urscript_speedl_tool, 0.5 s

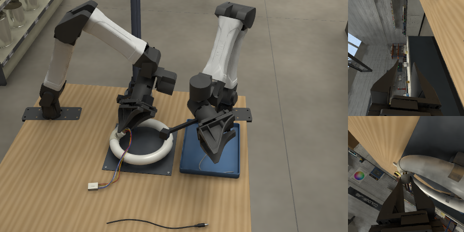R -152 868 941, -24 57 -79, 69 67 28, 21. L 108 745 718, 41 5 -91, 15 98 12, 36. Camera 933, 1 65 76, 100 -1 0

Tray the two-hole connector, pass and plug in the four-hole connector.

speedl(in_tool([0.008, 0.000, 0.005, 0.00, 0.05, -0.01]), a=5) # right
rq_move(219) # right
speedl(in_tool([0.000, 0.000, 0.000, 0.00, 0.00, 0.00]), a=5) # left
rq_move(133) # left
